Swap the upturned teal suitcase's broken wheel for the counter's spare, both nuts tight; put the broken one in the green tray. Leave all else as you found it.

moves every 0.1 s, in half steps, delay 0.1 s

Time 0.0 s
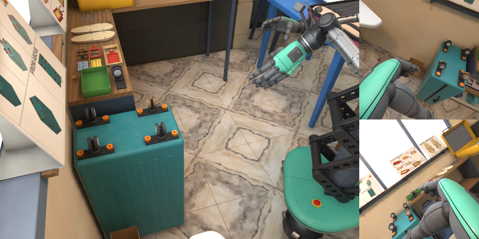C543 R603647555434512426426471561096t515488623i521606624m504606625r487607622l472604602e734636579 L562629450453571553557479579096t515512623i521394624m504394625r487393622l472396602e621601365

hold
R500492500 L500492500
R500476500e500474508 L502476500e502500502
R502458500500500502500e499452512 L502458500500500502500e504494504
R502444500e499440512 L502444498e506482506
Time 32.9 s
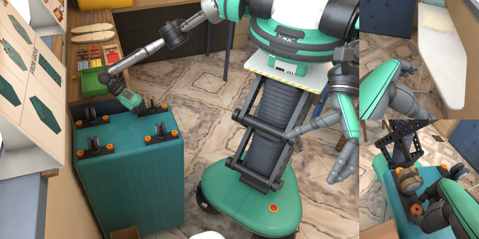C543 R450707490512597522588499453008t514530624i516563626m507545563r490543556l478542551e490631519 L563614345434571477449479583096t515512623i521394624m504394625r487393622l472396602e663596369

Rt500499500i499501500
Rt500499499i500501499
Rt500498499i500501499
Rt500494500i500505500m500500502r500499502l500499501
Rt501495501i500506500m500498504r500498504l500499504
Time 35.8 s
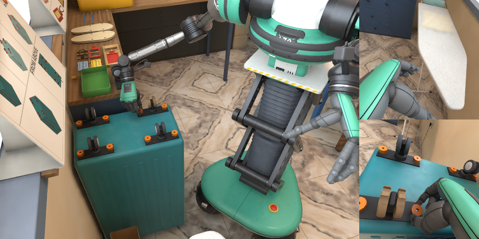C543 R450708490525597502506500400009t516529624i515562625m507543572r490541563l479539557e507636539 L563614346433571477449479584096t515512623i521394624m504394625r487393622l472396602e663596369

R502496498502372500500m500500497l500500498
R502496500502372500500i502487496m500500497r500500497l500500498
R502496500502384498500t499510498i502491498r500500498
R500498500502428498500t500502499i500497499m500500501r500500501l501500500
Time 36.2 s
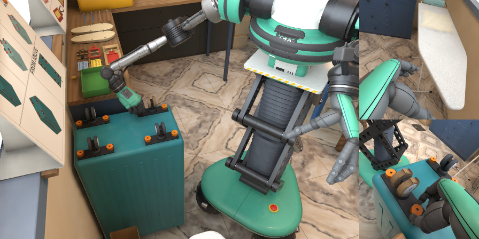C543 R450708490516597519574500433009t517529624i515563625m507544569r490540560l479539555e491631522 L563614346434571477449479583096t515512623i521394624m504394625r487393622l472396602e663596369

R500498500502482500500t501499500i500499500
R498498500500548500500t501497500i500500499l500500501
R496500502500598500500t501497500i501500499l500500501
R496502504500624500500t500497500i500501499
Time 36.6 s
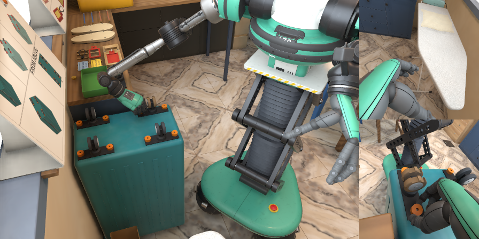C543 R450707490510597523591500458011t516528624i515565625m507543569r491540561l479539554e489631519 L563614345434571477449479583096t515512623i521394624m504394625r487393622l472396602e663596369

R496500504498628500500t500497500i500502500
R498500502498628502500
R500500504498628502500m500500501r500500501l500500501
R502500506498628500500t499499500i499502500m500500502r500500502l500500502
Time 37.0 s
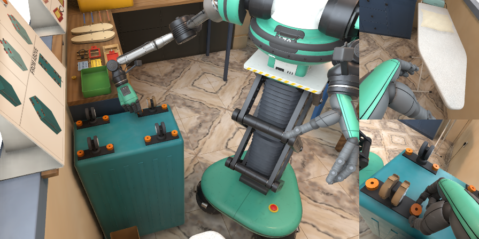C543 R450708490525597507527500404016t517525624i515567625m507544569r491540561l479539555e501634535 L563614346434571477449479584096t515512623i521394624m504394625r487393622l472396602e663596369

R502498508498618500500t499504500i500499500m499500505r499500505l500500504
R500498506498574502500t499505500i500497500
R500498502t499505500
Rt499504500i500497500r500500501
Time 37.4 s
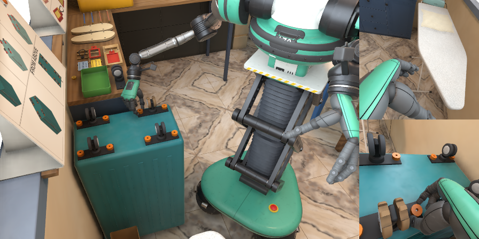C543 R450707491523597488454500411013t516527624i515567625m506543573r490540565l479539559e522638547 L563614346433571477449479584096t515512623i521394624m504394625r487393622l472396602e663596369

R500502498500500500500t500499500i500497500
Rt500499500i500497501
Ri500496501
Rt500503500i500499500
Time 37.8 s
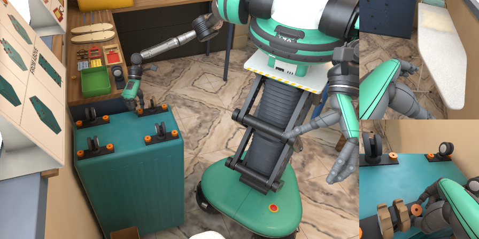C543 R450707491522597488452500412012t515527625i515565625m506543574r490540566l479539559e523638547 L563614346434571477449479584096t515512623i521394624m504394625r487393622l472396602e663596369

R500500498500470500500t500509498i500495498m500500499r500500499
R500502496502422498500t501514497i501490496m500500497r500500497l500500497
R498500494502386500500t501515496i502486495l501500497
R498498494500374500500i502488496m500500497r500500497
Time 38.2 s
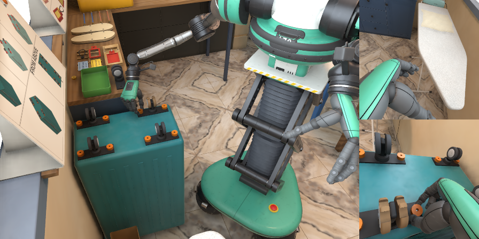C543 R450708490524597494474500403010t515528624i515563625m506544573r490540565l479539559e516637545 L563614346433571477449479584096t515512623i521394624m504394625r487393622l472396602e663596369

R500496496500372498500t500516495i502487496m500500497r500500497l501501498
R502496498500372498500i502488496m500500497l500500498
R502496500502372500500m500500497r500500497l500500498
R502496500502374500500t499514496l500500498
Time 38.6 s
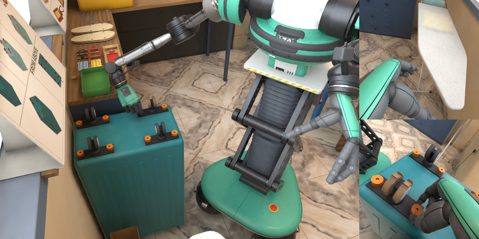C543 R450708490521597514558500418009t517529624i515563625m506544569r490540561l479540555e494632528 L563614346434571477449479583096t515512623i521394624m504394625r487393622l472396602e663596369

R502496500502404500500t500506499i501493499r500500499l500501499
R500496500502452498500t501499500i500499500m500500502r500500501l500500501
R498498500500516500500t501498500i500499500m500500502
R498500500500576500500t501497500i500500499
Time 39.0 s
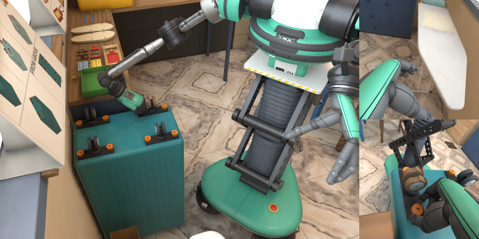C543 R450707491508597524595500470010t516530624i515565626m506544568r490540560l478540554e489630518 L563614345434571477449479583096t515512623i521394624m504394625r487393622l472396602e663596369

R496500502500614500500t500497500i500501499
R496500504500626500500t500496500i500502499
R496500504498628500500i500503500
R500500504498628502500r500500501l501500501
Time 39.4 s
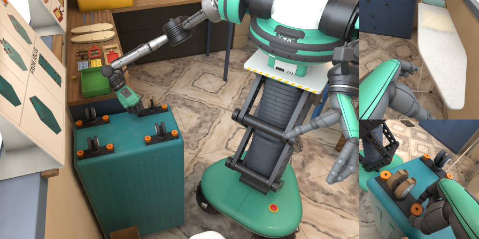C543 R450707490521597515557500418014t516526624i515567625m506544570r490540561l478540555e494632528 L563614346434571477449479584096t515512623i521394624m504394625r487393622l472396602e663596369

R500500506500630502500m500500502r500500502l500500502
R502500508500628500500t499501500m500500505r500500505l500499504e631528569
R500498506498598502500t499505500i500496500l500499504
R500498502498550502500
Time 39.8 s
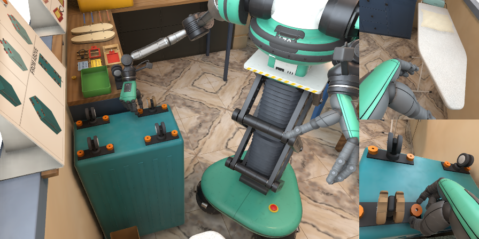C543 R450708491525597494472501404017t516524624i515569625m506544572r490540563l478540557e516636545 L563614346433571477449479584096t515512623i521394624m504394625r487393622l472396602e663596369

Ri500495500
R500500500t500499500i500495500
hold
R502500500500498500500t500501500i500499500
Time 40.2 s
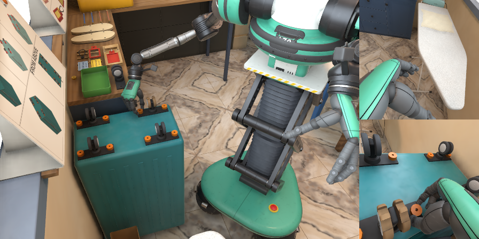C543 R450707491522597488451500413012t515527624i515565626m506544574r490540566l478539560e523638548 L563614346434571477449479584096t515512623i521394624m504394625r487393622l472396602e663596369

R502500498500468500500t500507499i501494498m500500499r500500499l501500499
R500502496500420500500t501513497i502489496m500500497r500500497l501500497
R498500494500386500500t501514496i502486495
R498498496500374498500t501514496m500500497r500500497l501500497
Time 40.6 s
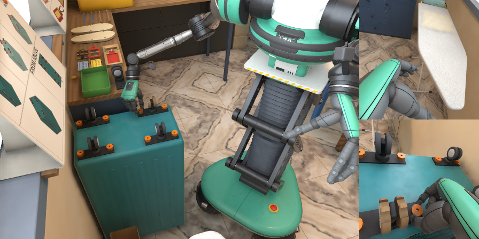C543 R450708490524597494474500403010t515528624i515563625m506544573r490540565l479539559e516636545 L563614346433571477449479584096t515512623i521394624m504394625r487393622l472396602e663596369

R500498496500374498500m500500497r500500497l501500497
R502496498502374500500t499514496m500500497r500500497
R502496498502372500500m500500497r500500497l500500498
R502498500502372500500l500500498
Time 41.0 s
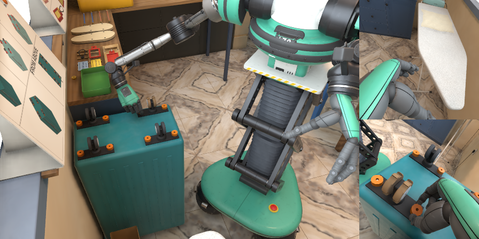C543 R450708490521597514558500418009t517529624i515563625m507544570r490540561l480539555e494631529 L563614346434571477449479583096t515512623i521394624m504394625r487393622l472396602e663596369

R500496500502404500500t500506499i501494499r500500499l500500499
R500496500502452500500t501499500i500499500m500500502r500500501l500500501
R498498500500518500500t501498500i500500499m500500502
R498500500500578500500t501497500i500500499
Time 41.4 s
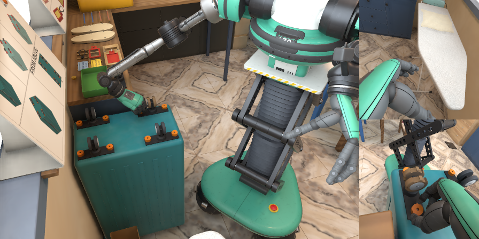C543 R450707491508597524595500470010t516530624i515565626m507544568r491539560l479539554e488630518 L563614345434571477449479583096t515512623i521394624m504394625r487393622l472396602e663596368

R496502502500614500500t501497500i501500499r500500501
R496502502500626500500t500496500i500501500
R498502502500628502500t500498500
R500500502500630502500
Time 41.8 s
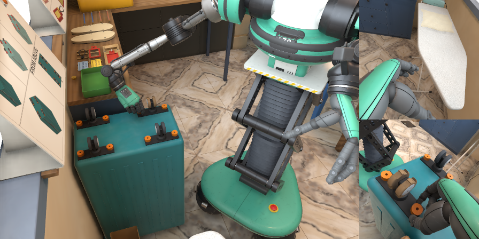C543 R450707491521597515557500418014t517526624i515567625m507544570r491539561l479539555e494631528 L563614346434571477449479584096t515512623i521394624m504394625r487393622l472396602e663596369

R500500504498630502500t500499500i500501500m500500502r500500502l500500502
R500500508498628500500t499500500m500499505r499501504l500500505
R500498508498598500500t499504500i500497500r499501504
R500496504498550502500
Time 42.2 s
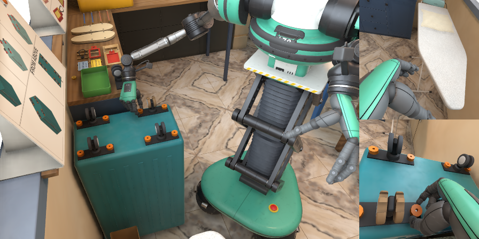C543 R450708490525597494473501404016t516525624i515568625m507544572r491539563l479539557e515635546 L563614346433571477449479584096t515512623i521394624m504394625r487393622l472396602e663596369

hold
Rt499503500i500497500
Rt499499500i500496500
Ri500499500
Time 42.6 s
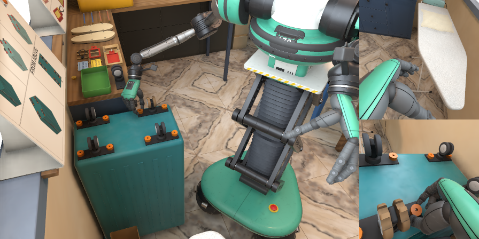C543 R450707491522597488452500412012t515527624i515565625m507543575r490540566l479539560e522636549 L563614346433571477449479583096t515512623i521394624m504394625r487393622l472396602e663596369

Rt500505499i500497499m500500499l500500499
R500502500500490500500t501511497i501491497m500500497r500500497l501500498
R500502498500448500500t501515496i502487496l501500497
R500502494502402500500m500500497r500500497
R500500494502378498500m500500497r500500497l501501497
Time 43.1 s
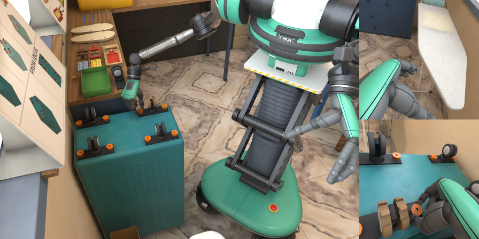C543 R450707491523597491465500406009t515529624i515563625m507543572r490540564l479539558e518636547 L563614346433571477449479584096t515512623i521394624m504394625r487393622l472396602e663596369

R500498496500374498500m500500497
R502498496500372498500m500500497r500500497l500500498
R504498498502372500500m500500497r500501497l500500498
R504498500502372500500
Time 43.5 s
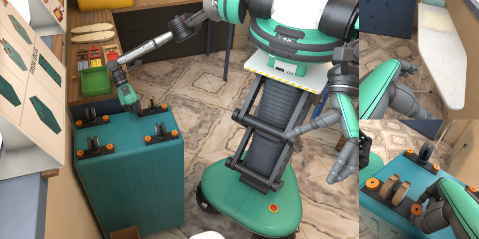C543 R450708490522597512549500413009t516529624i515563625m507543569r490540561l479540555e496631531 L563614346434571477449479583096t515512623i521394624m504394625r487393622l472396602e663596369

R502498500502384500500t500509498i502492498r500500499
R502498500502428500500t500502499i500497499m500500501r500499501l500500501
R500498500502484500500t501498500i500499500
R498500502502550500500t501498500i500500499
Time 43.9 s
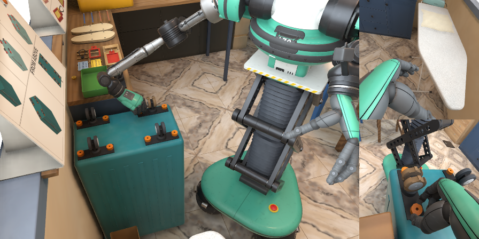C543 R450707490508597524595500469009t515530624i515565625m507543567r490540559l479540553e488630518 L563614345434571477449479583096t515512623i521394624m504394625r487393622l472396602e663596368

R496502502500598500500t501497500i501501499
R496502504498624500500t500497500
R496500504498628500500i500501500
R498500504500628500500t500499500
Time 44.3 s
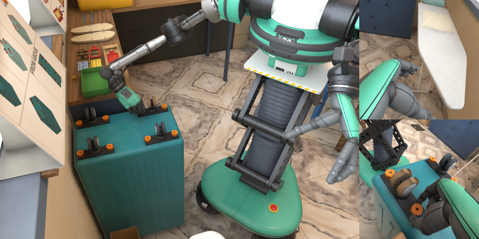C543 R450708490519597517566500425014t516526624i516566624m507543568r490540560l478540554e493631527 L563614346433571477449479584096t515512623i521394624m504394625r487393622l472396602e663596369

R500500504500628502500m500500501r500500501
R500500506498630502500t500499500i500501500m500500503r500500503l500500502
R500498508498620502500t499501501i499499501m499500506r500500506l501499505
R500496506498576502500t499503501i499498501
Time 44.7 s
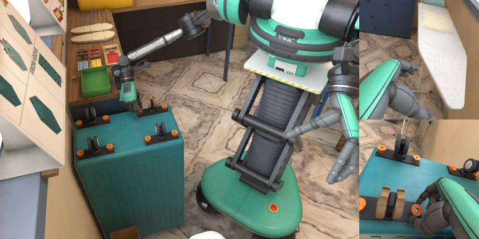C543 R450708490525597497483501401015t516525624i516567625m507543569r490540561l478540555e511634545 L563614346433571477449479584096t515512623i521394624m504394625r487393622l472396602e663596369

R500496500498530502500i499497500
Rt500505500i501494500
Rt500501500i501494500
R500500500500498500500i500497500
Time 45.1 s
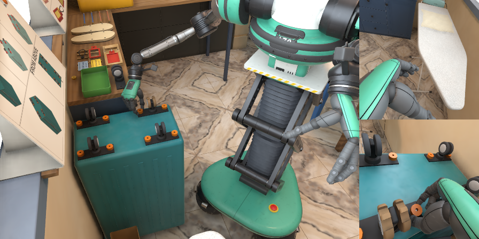C543 R450707491522597488452500412012t515527625i515565626m506543574r490540566l479539559e521635549 L563614346433571477449479583096t515512623i521394624m504394625r487393622l472396602e663596369

R500500500500488500500t500507498i500495498
R500502498500446500500t501513497i501491497m500500497r500500497l500501498
R500502494500402500500t501510498i501493498l501500497
R498500494500378500500t500506498i501494498m500500497r500500497
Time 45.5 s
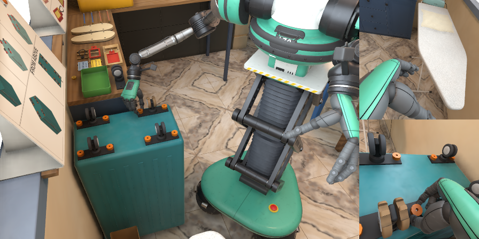C543 R450707491524597491465500406010t515529624i515564625m506544574r490540565l479539559e517635548 L563614346433571477449479584096t515512623i521394624m504394625r487393622l472396602e663596369

R500498496502372498500t499508498i501493498m500500497r500500497l501500497
R502498498502372498500t498510498i501492498m500500497r500500497
R502496498502372500500t498511497i501491497m500500497r500500497l500500498
R502496498500372500500t499512497i502489497m500500497r500500497l500500498
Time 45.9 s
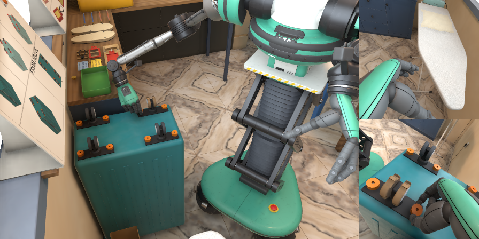C543 R450708490522597512549500413010t516529624i515563625m506544569r490540561l479539555e496631532 L563614346434571477449479583096t515512623i521394624m504394625r487393622l472396602e663596369

R502498498502384500500t499509498i501491498m500500498r500500498
R502498500502426498500t500502500i500497500m500500501r500500501l501500500
R500498500502482500500t500498500i500500499l500500501
R498498502500550500500t500498500i500500499
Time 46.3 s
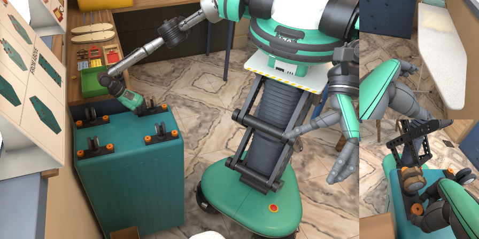C543 R450707491508597524595500469009t516530624i515565626m506544567r491539559l479539553e488629518 L563614345434571477449479583096t515512623i521394624m504394625r487393622l472396602e663596369

R496500502500598500500t500497500i500501500l500500501
R496500504500622500500t501497500i500502500
R496500504500628500500t501496500i500503500
R498500504498628502500t500497500m500500501r500500501l500500501
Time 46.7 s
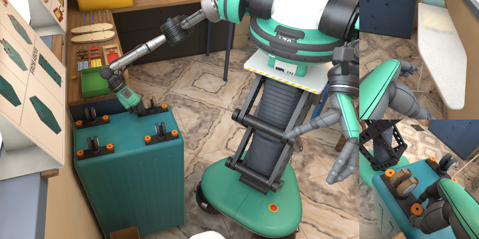C543 R450707490519597517566500425014t516526624i515567626m506544569r491539561l479539555e492630527 L563614346434571477449479584096t515512623i521394624m504394625r487393622l472396602e663596369

R500500504498628502500m500500502r500500502l500500502
R500500506498628502500t499500500m500500502
R500498506498618500500t499504500i500497500m500500505r499501505l500500504
R500498506498574500500t499506500i500495500
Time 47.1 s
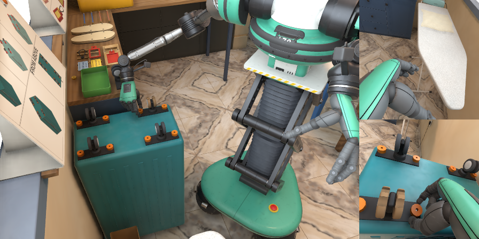C543 R450708490525597497483501401018t516524624i515570625m506544570r491539562l479539556e511633545 L563614346433571477449479584096t515512623i521394624m504394625r487393622l472396602e663596369

R500498502498530502500i500495500
Rt500505500i500495500
Rt500501500i500498500
Rt501507498i501494498m500500499r500500499l501500499
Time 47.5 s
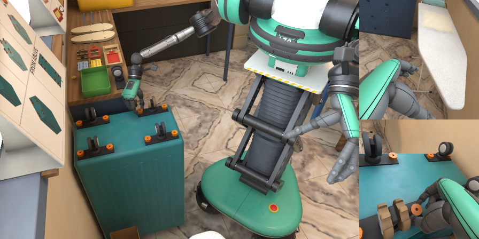C543 R450707491522597488452500412012t515528625i515565626m506544574r490540566l478539560e521634550 L563614346433571477449479583096t515512623i521394624m504394625r487393622l472396602e663596369

Rt501513496i502489496m500500497r500500497l501500497
Rt501515495i502487495
R500500498500470500500m500500497r500500497
R500500494502422500500t502514496i502487496m500500497r500500497l501501497
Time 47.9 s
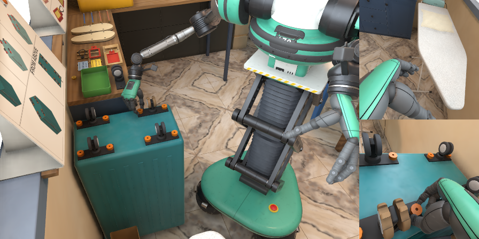C543 R450707491522597488453500412009t515529624i516564625m506544572r490540564l479539557e521634550 L563614346433571477449479584096t515512623i521394624m504394625r487393622l472396602e663596369

R500500492502386498500m500500497
R500498494500374498500m500500497r500500497
R502498496500372498500i501488497m500500497r500501497l500500498
R504498498502372500500
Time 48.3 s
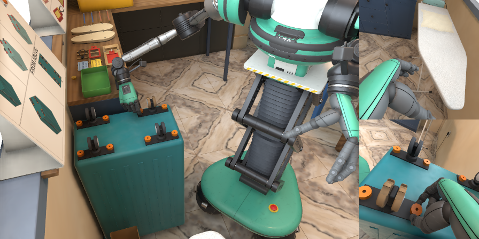C543 R450708490524597507528500404009t516529624i516563625m507544568r490540560l479540554e502632539 L563614346434571477449480583096t515512623i521394624m504394625r487393622l472396602e663596369

R504498498502372500500t499514496m500500497r500501497l500500498
R504498498502372500500
R502498500502404498500t500506499i501494499m500500499r500500499
R502498500502452498500t501499500i500499500m500500502r500500501l500500501
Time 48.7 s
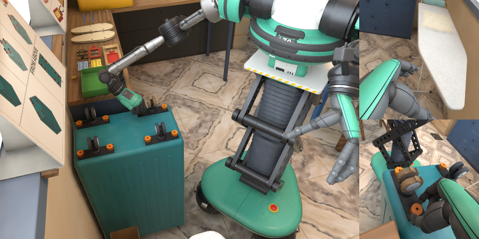C543 R450707490510597523592500460009t516530624i515564625m507544565r490541557l479540552e489629521 L563614345434571477449479583096t515512623i521394624m504394625r487393622l472396602e663596369

R500500502502518500500t501498500i500500499m500500502
R498500502500578500500t501498500i500501499
R496500504500616500500t500498500
R496500504500628500500t501497500i500502500
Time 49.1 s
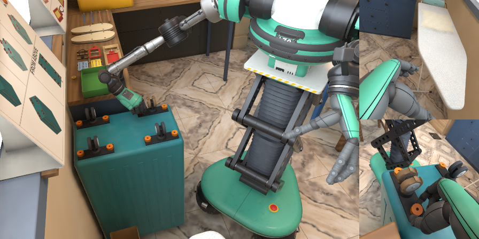C543 R450707491515597520581500441013t516527624i515567625m507544567r490541559l478540553e489629521 L563614345433571477449479584096t515512623i521394624m504394625r487393622l472396602e663596369

R496500504500628502500i500502500
R498500504498628502500t500498500m500500501r500500501l500500501
R500500504498630502500t499499500m500500502r500499503l500499503
R502500506498630500500t498500500i500501500m500499506r500499507l500499504
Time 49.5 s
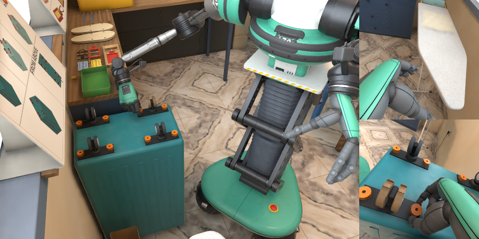C543 R450708490526597502506501400016t517525624i515569625m507544567r490541559l478540554e502631539 L563614346433571477449479584096t515512623i521394624m504394625r487393622l472396602e663596369

R500496506498600502500t498505500i500497500m499500507l501499505e594504556
R498496504498550502500
R498498500498514502500
R498500500t500499500i500497500
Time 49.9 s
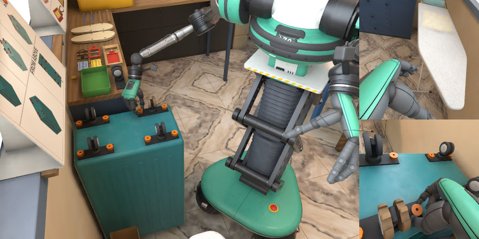C543 R450707491523597488452501412013t515527624i515567625m506544574r490540566l479539559e519633551 L563614346433571477449479584096t515512623i521394624m504394625r487393622l472396602e663596369

Ri500497501
R500498500500498500500
R502500498500468500500i500495500
R502502496500420500500t501504500
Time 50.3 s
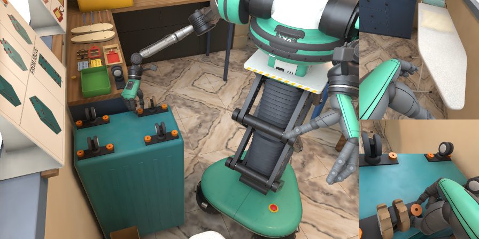C543 R450707491522597488453500412013t514526624i515565626m506544574r490540566l479539559e520633551 L563614346434571477449479583096t515512623i521394624m504394625r487393622l472396602e663596369

R498500494500386500500t501509498i501491497m500500498r500500499l500500499
R496498496502376498500t501514496i502487495m500500497r500500497l500500497
R500496498502374498500t500515496i502486495l501500497
R502496498502372500500m500500497r500500497
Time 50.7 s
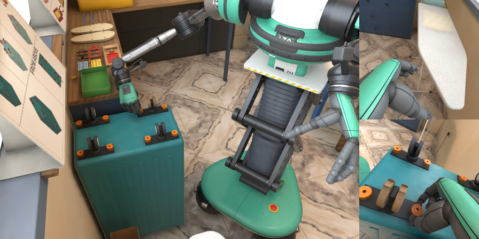C543 R450708490524597507528500404010t516529624i515563625m506544572r490540564l479539557e502631539 L563614346434571477449479583096t515512623i521394624m504394625r487393622l472396602e663596369

R502496498502372500500i502486496m500500497r500500497l501501498
R502496498502374500500t499512497l500500498
R500496500502404498500t500506498i501493498m500500499r500500499l500500499
R500496500502452500500t500499500i500499500m500500502r500500502l500499501
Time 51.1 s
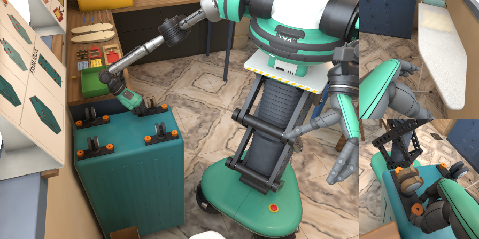C543 R450708490510597523591500460009t515530624i515564626m506544570r490540561l479539555e489629521 L563614345434571477449479583096t515512623i521394624m504394625r487393622l472396602e663596369

R498496500502518500500t501498500i500500499r500500502
R496498502500578500500t500497500i500500499
R496500504500614500500t500497500i500501499
R496502504500626502500t500496500i500502500
